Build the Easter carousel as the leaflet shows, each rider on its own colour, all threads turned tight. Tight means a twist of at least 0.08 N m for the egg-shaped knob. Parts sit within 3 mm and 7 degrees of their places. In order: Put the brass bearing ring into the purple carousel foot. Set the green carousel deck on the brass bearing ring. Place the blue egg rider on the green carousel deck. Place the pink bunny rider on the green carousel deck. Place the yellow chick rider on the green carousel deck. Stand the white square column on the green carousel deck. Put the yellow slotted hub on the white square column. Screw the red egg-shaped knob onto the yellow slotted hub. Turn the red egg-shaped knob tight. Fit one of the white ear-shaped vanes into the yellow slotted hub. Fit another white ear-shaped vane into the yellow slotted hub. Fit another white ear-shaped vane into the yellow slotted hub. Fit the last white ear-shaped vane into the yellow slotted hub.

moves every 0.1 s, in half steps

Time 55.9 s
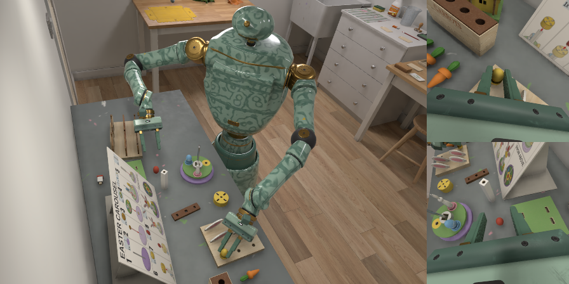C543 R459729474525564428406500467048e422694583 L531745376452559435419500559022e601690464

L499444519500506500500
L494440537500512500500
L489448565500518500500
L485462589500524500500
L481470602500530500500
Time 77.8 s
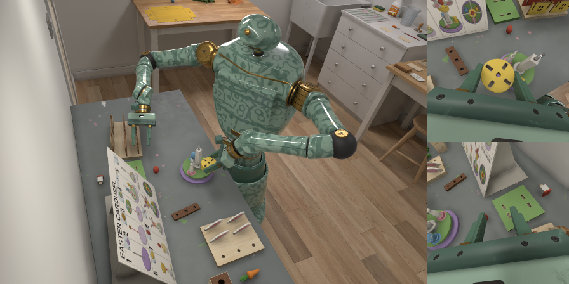C543 R446729480506564424400500492048e438694595 L512721456435575512517500598058e613659427

L442436557500494500500
L446444553500494500500e431462511
L457462543501494502500
L470480534
L482502518500498500500
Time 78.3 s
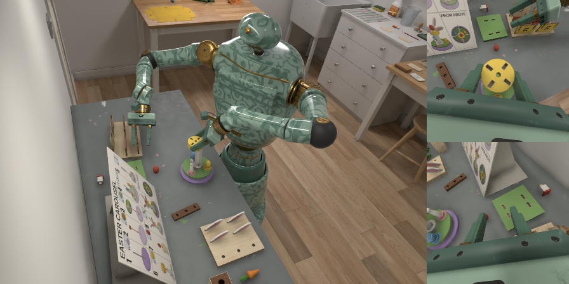C543 R446729480506564424400500492048e438694595 L498709469434575508512500599058e596652429

L492518506
L499516503
hold
hold
hold
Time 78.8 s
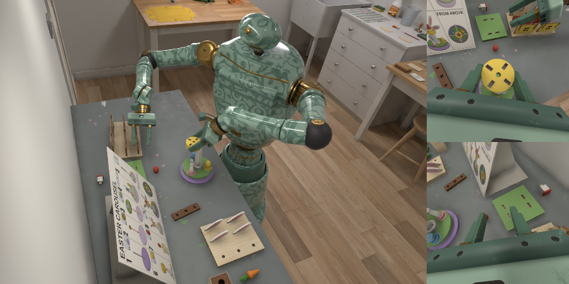C543 R446729480506564424400500492048e438694595 L497712470434575508512500599058e594654429

L515502515
L526506529499500503500
L527510531499498503500
L523512526
L513512516e496500500
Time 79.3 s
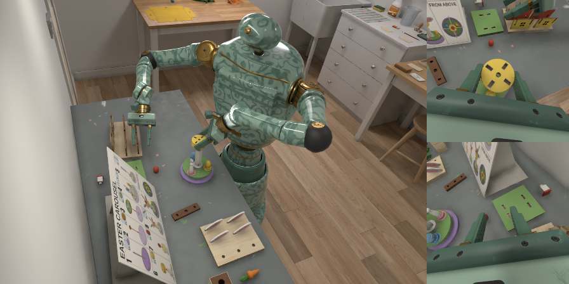C543 R446729480506564424400500492048e438694595 L503714476433574507511500599058e594656429

L505514506e496504500
L501514502e496508500
L501514502
L503516501
L502518499
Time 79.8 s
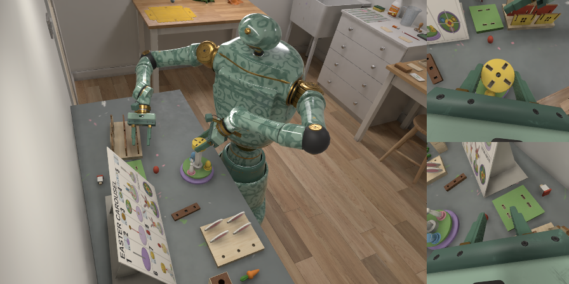C543 R446729480506564424400500492048e438694595 L503719477433574507511501599058e593658429

L500518500
L501518502
L500516500
L500516500
L501516502
